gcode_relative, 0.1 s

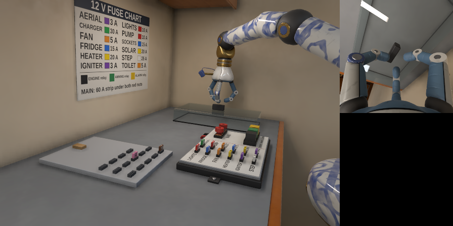R 639 -252 86, 3 0 -100, 25 -97 1, 34, tips 0 -25 133, 22 13 132, -21 12 132. Base. Camera 147 697 254, 61 -76 -21, -77 -63 5

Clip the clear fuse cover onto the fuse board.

G91 G1 X0.2 Y0.1 Z-3.5 A0.0 B0.0 C0.0 S34.2
